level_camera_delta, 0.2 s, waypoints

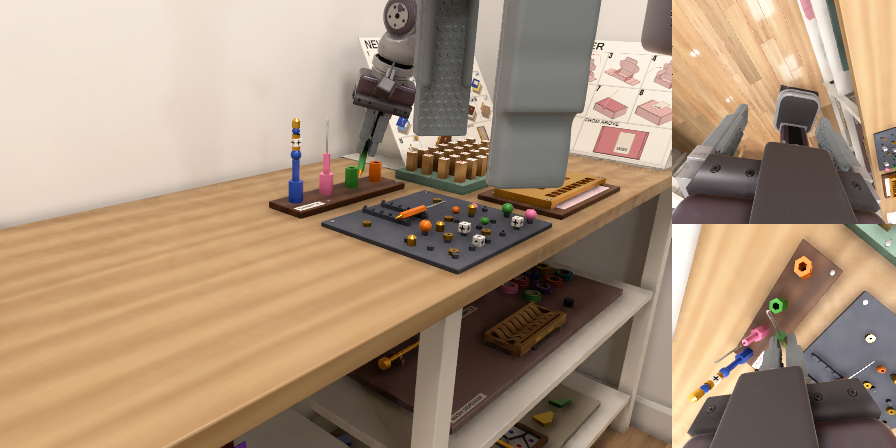R 58 211 1009, -25 95 20, 97 24 6, 11. L 66 49 273, 0 100 0, -15 0 99, 94. Base. Camera 303, 1 33 94, 100 -3 0

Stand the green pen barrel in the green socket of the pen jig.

R495496509515493510497 L500500500500500500500 B500500500
